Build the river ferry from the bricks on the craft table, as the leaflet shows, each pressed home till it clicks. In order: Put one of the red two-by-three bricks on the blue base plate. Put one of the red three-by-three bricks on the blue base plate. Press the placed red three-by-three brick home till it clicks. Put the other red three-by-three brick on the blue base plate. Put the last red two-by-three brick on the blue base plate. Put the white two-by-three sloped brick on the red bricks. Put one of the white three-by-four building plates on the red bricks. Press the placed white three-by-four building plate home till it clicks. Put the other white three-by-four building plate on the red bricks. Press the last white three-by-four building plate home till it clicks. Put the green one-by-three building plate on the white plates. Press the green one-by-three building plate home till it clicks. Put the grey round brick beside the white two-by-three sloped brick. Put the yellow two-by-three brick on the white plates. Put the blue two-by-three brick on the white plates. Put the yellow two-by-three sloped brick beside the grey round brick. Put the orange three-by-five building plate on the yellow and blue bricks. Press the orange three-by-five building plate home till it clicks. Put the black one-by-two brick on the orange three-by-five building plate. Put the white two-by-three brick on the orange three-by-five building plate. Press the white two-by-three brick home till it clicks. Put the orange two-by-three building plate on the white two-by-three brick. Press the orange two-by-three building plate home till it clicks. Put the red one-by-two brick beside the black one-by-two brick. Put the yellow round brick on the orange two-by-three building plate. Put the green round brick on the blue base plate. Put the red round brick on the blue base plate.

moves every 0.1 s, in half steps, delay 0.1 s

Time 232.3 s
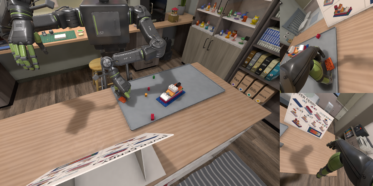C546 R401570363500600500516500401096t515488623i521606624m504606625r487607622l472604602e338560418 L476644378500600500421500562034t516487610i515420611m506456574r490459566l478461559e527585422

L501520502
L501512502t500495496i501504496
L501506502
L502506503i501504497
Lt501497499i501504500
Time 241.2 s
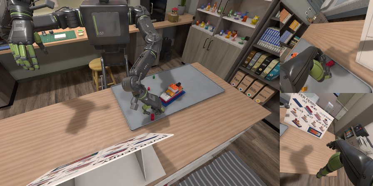C546 R401570364500600500516500401096t515488623i521606624m504606625r487607622l472604602e338560418 L518639345501600500400501505014t517473606i517433608m507456574r490459566l479460559e520577418

L501502502
hold
hold
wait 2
L502498503
hold
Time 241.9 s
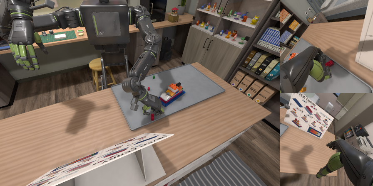C546 R401570363500600500516500401096t515488623i521606624m504606625r487607622l472604602e338560418 L519640345501600500400501505014t517473606i517433608m507456574r490459566l479460559e520577418

L504498505
hold
hold
hold
L502508503
L504516505
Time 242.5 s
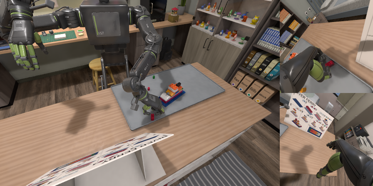C546 R401570363500600500516500401096t515488623i521606624m504606625r487607622l472604602e338560418 L519640345501600500400501505014t517473606i517433608m507456574r490459566l479460559e520577418

L504520505
L502518503
L501514504
L501508504t501495500i501505500
L501502502
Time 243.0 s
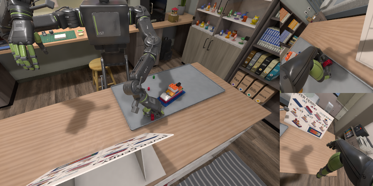C546 R401570363500600500516500401096t515488623i521606624m504606625r487607622l472604602e338560418 L519645346501600500400501505014t517473606i517433608m507456574r490459566l479460559e519580418

L501500502t500496500i500505500e492496499
Lt500498500i501505500e494494499
Li501505500
Lt500498500
Lt500499498i500502498m500500499
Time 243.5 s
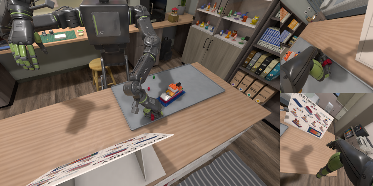C546 R401570363500600500516500401096t515488623i521606624m504606625r487607622l472604602e338560418 L519646345501600500400501506005t518469607i519441608m507456574r490459566l479460559e519579418

Lt500495497i500505497m500500497r500500497l500500498
Lt501492495i501507495l501500497
Lm500500497r500500497
L501490504t501491496i502510496m500500497r500500497l501499498
L501478504m500500497r500500497l500500498
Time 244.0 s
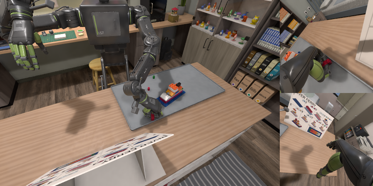C546 R401570363500600500516500401096t515488623i521606624m504606625r487607622l472604602e338560418 L519646345501600500400501506004t518467606i518440607m507456571r490460563l479460557e519579418

L504458505500502500500m500500497l500500498
L510442510500504500500m500500497r500500497l500500498
L524424525500512500500
L537418542500520500500i501510494m500500497r500499497l500499498
L554428562500528500500e616452550
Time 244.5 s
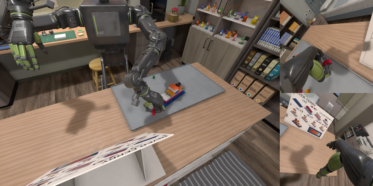C546 R400570363500600500516500401096t515488623i521606624m504606625r487607622l472604602e338559418 L522631349501600499401501512004t518467607i519441608m507456567r490460559l479460554e535571422

L567446577500536500500m500500497l500499498
L575466589502542499500m500499498r500499499
L580480592502544499500
L583492595500546500500
L582498594500546500500r499499499e590490635
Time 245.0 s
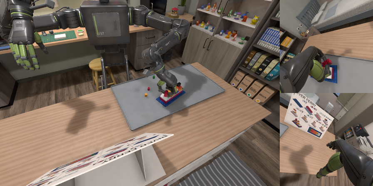C546 R401569364500600500516500401096t515488623i521606624m504606625r487607622l472604602e338560418 L541621371502600498412503547004t518467607i518441608m507455563r490458557l478459551e567564449

L580500595500546500500e574488643
L576500590499544498500
L558506569499532498500
L537514545500520500500
L519516521500510500500
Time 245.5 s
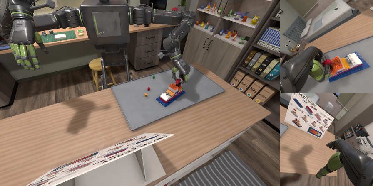C546 R401569364500600500516500401096t515488623i521606624m504606625r487607622l472604602e338560418 L560622392502600496435504576004t518467607i518441608m507455563r490457556l478459551e580563482

L506512508
L500508503
L498504501
L498500501500500500500
hold
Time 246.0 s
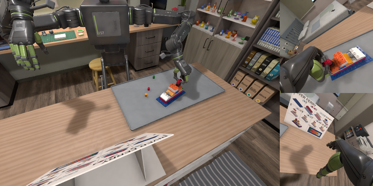C546 R401570363500600500516500401096t515488623i521606624m504606625r487607622l472604602e338560418 L562625394502600497437504577004t518467607i518441608m507455563r490457556l478459551e580563483

hold
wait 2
L498496501
L497496500
hold
hold
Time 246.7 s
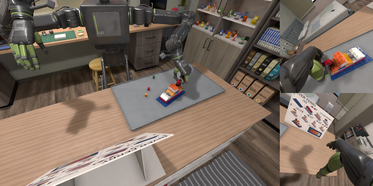C546 R401570364500600500516500401096t515488623i521606624m504606625r487607622l472604602e338560418 L562625394502600497437504577004t518467607i518441608m507455563r490457556l478459551e580563483

hold
L498496504498504501500
L498496504497508500500
L500498503497506500500
L501500502
L501502502
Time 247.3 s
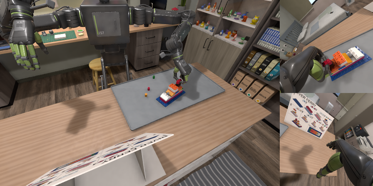C546 R401569364500600500516500401096t515488623i521606624m504606625r487607622l472604602e338560418 L562625394502600495440505580004t518467607i518441608m507455563r490457556l478459551e580564484

L498504501
hold
L498500501
L500500503
hold
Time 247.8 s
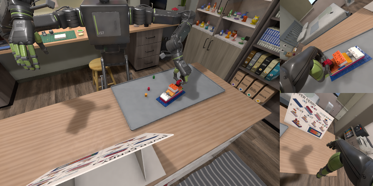C546 R401570364500600500516500401096t515488623i521606624m504606625r487607622l472604602e338560418 L562626394502600495440505580004t518467607i518441608m507455563r490457556l478459551e580564484

hold
L500496503
L500494503
hold
hold
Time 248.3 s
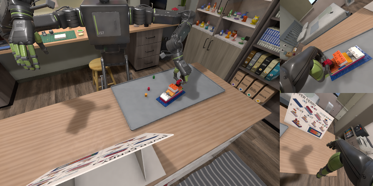C546 R401570364500600500516500401096t515488623i521606624m504606625r487607622l472604602e338560418 L562625394502600495440505580005t518467607i518441608m507455563r490457556l478459551e580564484

L498500501
L498502501
L498502501
L498502501
hold
hold
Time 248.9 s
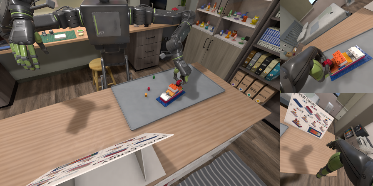C546 R401569364500600500516500401096t515488623i521606624m504606625r487607622l472604602e338560418 L562626394502600495440505580004t518467607i518441608m507455563r490457556l478459551e580564484

L498506501t500490494i503512493
L498512501t500487493i503514491
L498512501
L498512501t501486493i501515491
hold
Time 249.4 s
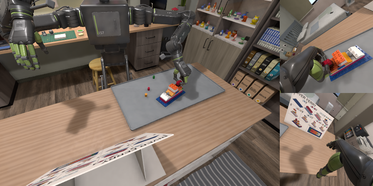C546 R401569364500600500516500401096t515488623i521606624m504606625r487607622l472604602e338560418 L562627394502600494440506580004t517467606i519441608m507455563r490457556l478459551e580564484

L500512503
hold
hold
L501504504t502493497i502509496
L501498504t500500501i500501500
Lt500502500i500498500
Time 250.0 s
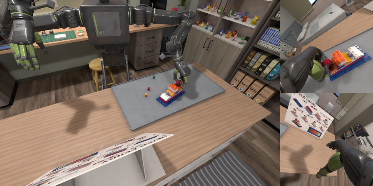C546 R401570364500600500516500401096t515488623i521606624m504606625r487607622l472604602e338560418 L561627394502600495440505580004t517467606i518441608m507455563r490457556l478459551e580564484

L500498503t499505500i499496500
L500498503500500500500i499496500
L501494502t500502500
L501484502i500498500m500501505r500500503l500501502
L496472501500502500500t501502500i500497500m500502507r500501504l501502505
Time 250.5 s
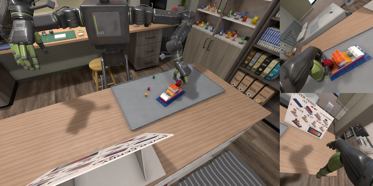C546 R401570364500600500516500401096t515488623i521606624m504606625r487607622l472604602e338560418 L562626394502600495440505580011t516471606i518436608m507455564r490458557l478459552e580564484

L479462499500506500500t501502500m500502508r500502507l500501504
L458460494500512500500m500500506r500501504
L426472489503524500500r500499503l500500502
L399488484503534500500m500499502r500500502e492492450
L385498482503536500500r500500502
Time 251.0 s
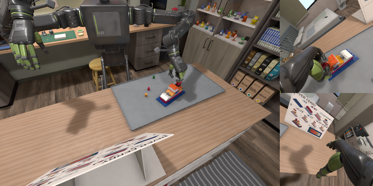C546 R401569364500600500516500401096t515488623i521606624m504606625r487607622l472604602e338560418 L547619392501600496455504589014t517473606i518433608m507456573r490459563l478460557e579562479

L383502481503538500500l501500502
L385516482503538500500m500500501r500500502
L392530484503534500500e474508427
L410558488503528500500r500501501
L433576491501522502500l500501501
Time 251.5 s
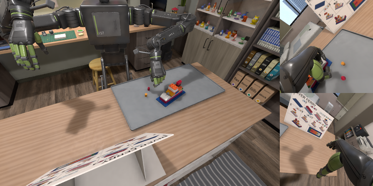C546 R401570364500600500516500401096t515488623i521606624m504606625r487607622l472604602e338560418 L517627386501600499485501599014t517473606i518433608m507456574r490459566l479460559e573565459

L462570496501514502500
L486552501
L497530502
L501516502
L501506502
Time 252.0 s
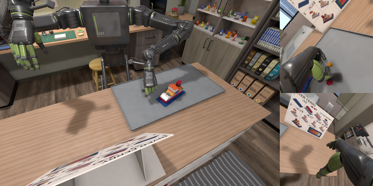C546 R401569364500600500516500401096t515488623i521606624m504606625r487607622l472604602e338560418 L512640386500600500491500600014t517473606i518433608m507456574r490460566l478461560e570571455

L501502502
L498500501
hold
hold
L501498502
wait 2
L501498502
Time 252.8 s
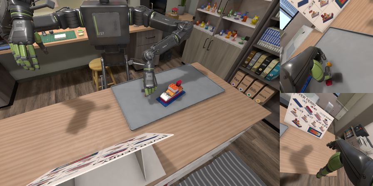C546 R401570364500600500516500401096t515488623i521606624m504606625r487607622l472604602e338560418 L512640386500600500491500600014t517473606i518433608m507456574r490460566l478461560e570572455

L502498503
hold
hold
hold
L501506502
L501514502499500498500
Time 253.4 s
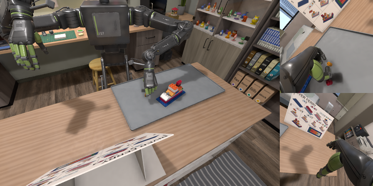C546 R401570364500600500516500401096t515488623i521606624m504606625r487607622l472604602e338560418 L512641386500600500491500600014t517473606i518433608m507456574r490460566l478461560e570572455

L500520503
L500518503
L500514503
L501508502t500495500i500505499
L501504502
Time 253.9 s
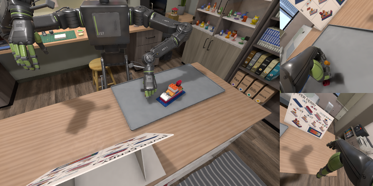C546 R401570364500600500516500401096t515488623i521606624m504606625r487607622l472604602e338560418 L512645386501600499491501600012t517472606i518434608m507456574r490460566l478461560e570574455

Li500505500
Li501505500
Lt500499500i500505500
Lt500498500i500502500
Lt500500499i500501499
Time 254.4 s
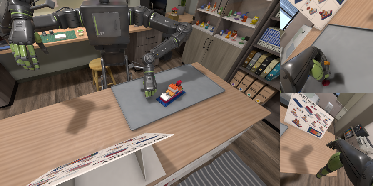C546 R401570364500600500516500401096t515488623i521606624m504606625r487607622l472604602e338560418 L513646386501600499491501600005t517468606i518440608m507456574r490460566l478461560e570574455

L500500503t501497498i501504497m500500497r500500497l501499498
Lt501495497i501506496
Lm500500497r500500497l501499497
Lt500494498i501507497m500500497r500500497
L500494500m500500497r500500497l501500498
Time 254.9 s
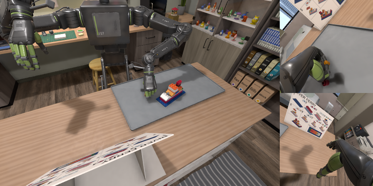C546 R401570364500600500516500401096t515488623i521606624m504606625r487607622l472604602e338560418 L513646386501600500491501600004t518467605i518441607m507456571r490460563l479460557e570575455

L500486500m500500497r500500497l500500498
L501472502t501495498m500500497r500500497l500500498
L502456503
L507438502500502500500m500500497r500499497l500499498
L516420501e513460517
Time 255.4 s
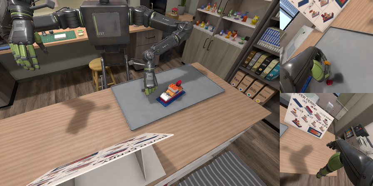C546 R401570364500600500516500401096t515488623i521606624m504606625r487607622l472604602e338560418 L513637386501600499492501600003t518466606i518441608m507456566r490460559l479460554e571571457

L536416501498506501500m500500497l500499498e522452536
L557420499498508501500
L578440501498510501500m500499498r500499499l500499498
L596462497497514500500
L604486498497516500500
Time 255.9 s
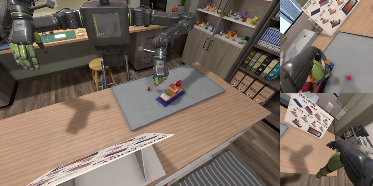C546 R401569364500600500516500401096t515488623i521606624m504606625r487607622l472604602e338561418 L530619385500600498500502600004t518466606i518441608m507455563r490458557l478458551e578562472

L604496498497516500500r500499499
L587506499497512500500e508498540
L560514500497508500500
L530516500
L511514502
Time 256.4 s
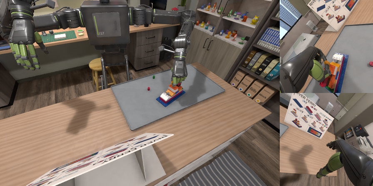C546 R401570364500600500516500401096t515488623i521606624m504606625r487607622l472604602e338560418 L550622384499600496510504599004t518466606i518441608m507455563r490458556l478458550e580563481

L501508502
hold
L497500502500502500500
hold
hold
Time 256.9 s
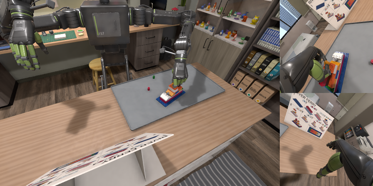C546 R401570364500600500516500401096t515488623i521606624m504606625r487607622l472604602e338560418 L551623385500600496511504599004t518466606i518441608m507455563r490458556l478458550e580563481

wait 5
L500498503502500499500
L501500502
L501502502
L501504502
hold
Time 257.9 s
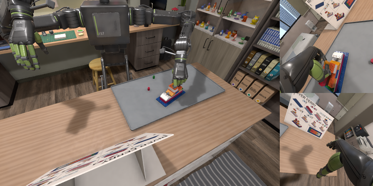C546 R401570364500600500516500401096t515488623i521606624m504606625r487607622l472604602e338560418 L551624385500600497511503599004t518466606i518441608m507455563r490458556l478458550e580563481

L498500501
hold
hold
L498500501t499496498i501508496r499499500
hold
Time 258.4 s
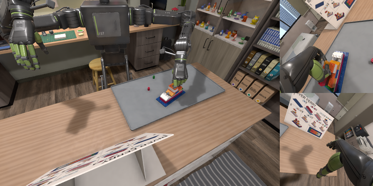C546 R401569364500600500516500401096t515488623i521606624m504606625r487607622l472604602e338560418 L551624385500600497511503599004t518466606i518441608m507455563r490457556l478458550e580563481

Lt500494497i502510495
L498502501t501490496i503513493l501500501
L498508501t501490495
L498510501t501488494i502515491
L497508502t502486493i498516490
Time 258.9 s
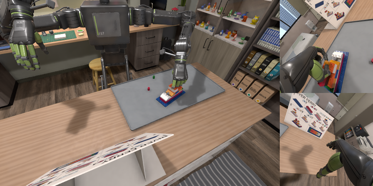C546 R401569364500600500516500401096t515488623i521606624m504606625r487607622l472604602e338560418 L551625384500600496511504599003t516466606i522441608m507455563r490457556l478458551e580564481

Lt503486493
L500508503
L500510503503500500500
hold
hold
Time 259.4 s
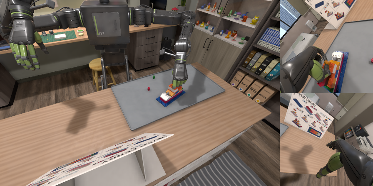C546 R401569364500600500516500401096t515488623i521606624m504606625r487607622l472604602e338560418 L551625384500600497511503599004t516466606i520441608m507455563r489457556l478458551e580564481

L498502504t502490495i500513493
L498498504t501496499i500505498
L500496503t500501500i501499500
Lt500503500i502497500
Lt500505501i501495499
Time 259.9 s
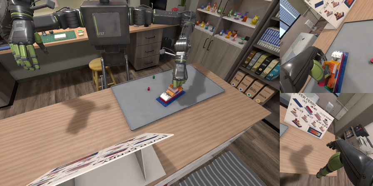C546 R401570363500600500516500401096t515488623i521606624m504606625r487607622l472604602e338560418 L551625385500600497511503599006t516468606i519439608m507455563r489457556l478458551e580563481

L498496501
L498484501t500501500i500497500m500500502r500501501l500501501
L498470504t500502499i498496500m500501506r500500503l500500503
L490462520500506500500m500502507r500501504l500501504
L479462541500516500500i498498500m500501507
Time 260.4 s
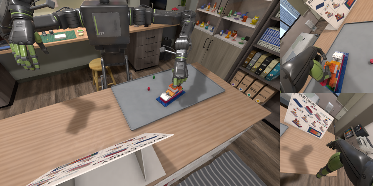C546 R401570363500600500516500401096t515488623i521606624m504606625r487607622l472604602e338560418 L550620386500600498512502599013t517472606i518433608m507456568r490457559l478459554e580563483

L465474572500528500500t501501500m499500506r501503504l501502505
L453490596502536499500r500502504l501502503
L447498608502540499500r500501504l501501503
L444504611503540500500m500500501r500500502l500500502
L444520608503540500500r500500502
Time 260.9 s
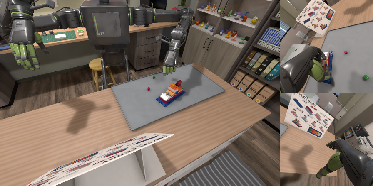C546 R401569364500600500516500401096t515488623i521606624m504606625r487607622l472604602e338560418 L538618411500600498543502590014t517473606i517433608m506457574r490460565l479461559e580563502

L448538600503538500500
L459566582503530500500
L470586560503522500500
L482576536501514502500
L491554514
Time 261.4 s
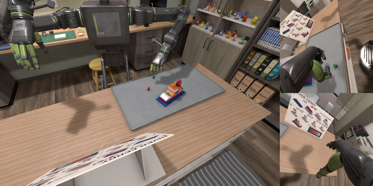C546 R401569364500600500516500401096t515488623i521606624m504606625r487607622l472604602e338560418 L528635430500600499564500577014t517473606i517433608m506457574r490460566l478461560e579563511

L498532504
L498516501
L498506501
L498502501
L501500502
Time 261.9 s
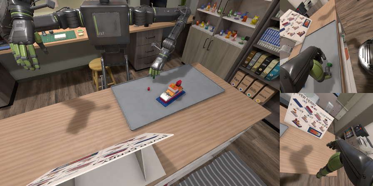C546 R401569364500600500516500401096t515488623i521606624m504606625r487607622l472604602e338560418 L528640430500600500564501577014t517473606i517433608m506457574r490460566l478461560e579564509

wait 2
L498498501
L498500501
L500508503
L501514502499502498500
L501518502
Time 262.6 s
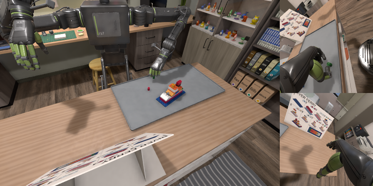C546 R401569364500600500516500401096t515488623i521606624m504606625r487607622l472604602e338560418 L528642431500600500564501577014t517473606i517433608m506457574r490460566l478461560e579564508

L498518501500500500500
L498514501
L500510503t500495500i500505500
hold
L498500501i500505500
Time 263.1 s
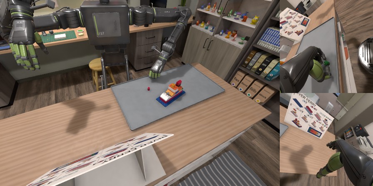C546 R401570364500600500516500401096t515488623i521606624m504606625r487607622l472604602e338560418 L528646431500600500565500576011t517471606i517435608m506457574r490460566l478461560e580564506

L500500500i501505500
Li501505500
Lt500499501i501505500
Lt500501500i500501499
Lt500499499i500503498m500500499l501500499
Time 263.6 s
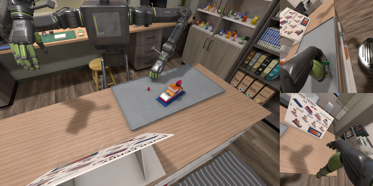C546 R401570364500600500516500401096t515488623i521606624m504606625r487607622l472604602e338560418 L528646431500600499565501576005t517468607i518440609m506457574r490460566l478461560e580564506

Lt501496498i501505497m500500497r500500497l501500497
Lt501493497i501506497
L498498501m500500497r500500497
L498494501t500494498i501507497m500500497r500500497l501500498
L498486501m500500497l501500498
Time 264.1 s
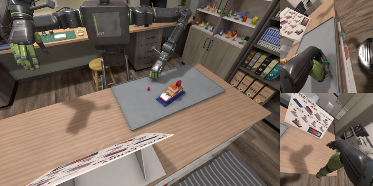C546 R401569364500600500516500401096t515488623i521606624m504606625r487607622l472604602e338560418 L528646431500600499565500576003t518467605i518441608m506457570r490460563l479461557e580564506

L500474493m500500497r500500497l500500498
L500464480i501508496m500500497r500500497l500500498
L500466457500498500500
L499476430500496500500m500500497r500499498l500499498
L501486409498496501500
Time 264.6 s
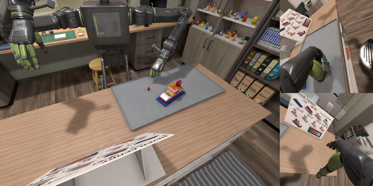C546 R401569364500600500516500401096t515488623i521606624m504606625r487607622l472604602e338560418 L528639424500600499564501577003t518467606i518441608m506457566r490460559l479460553e580565500

L502494398498496501500
L502496393498496501500m500499498r500499499l500499499
L501498396497496502500e489510410
L501498396496494501500e485506414
L502498398497494500500m500499500r499499499l500499499e478506411
